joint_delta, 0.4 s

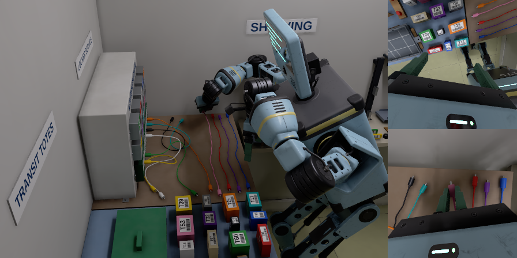R joints 113 79 -92 119 54 -98 114, 448 -509 74, 16 -54 -82, -96 -28 -1, 14. L joints 149 49 -76 118 126 -111 49, 356 214 334, 0 -1 -100, -48 -88 1, 110. Torso joints 380. Base. Camera 626 1227 1056, -6 -84 -53, -100 8 -1

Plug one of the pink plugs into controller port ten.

R560491474475494585332486 L501499501499501499500500 B500500500
